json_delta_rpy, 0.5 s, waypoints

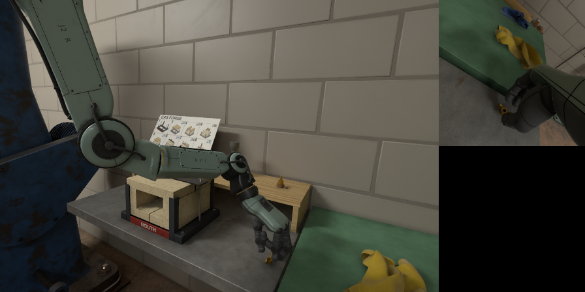R 543 -210 822, 0 0 -100, 20 -98 0, 25, tips 20 34 149, 30 78 150, 8 78 150, -13 48 80. Base. Camera 27 -512 1222, 69 70 -17, 72 -70 4

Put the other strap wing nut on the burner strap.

{"arm": {"position": {"x": 1.8, "y": 0.1, "z": -23.4}, "rotation": {"roll": 0.0, "pitch": 0.1, "yaw": 2.7}, "grip": 0.23, "thumb": {"thumb_x": 0.0, "thumb_y": -0.4, "thumb_z": 0.0}, "index": {"index_x": 0.0, "index_y": 0.1, "index_z": 0.0}, "middle": {"middle_x": 0.0, "middle_y": -0.1, "middle_z": 0.3}, "ring": {"ring_x": 0.0, "ring_y": 0.0, "ring_z": 0.1}}}
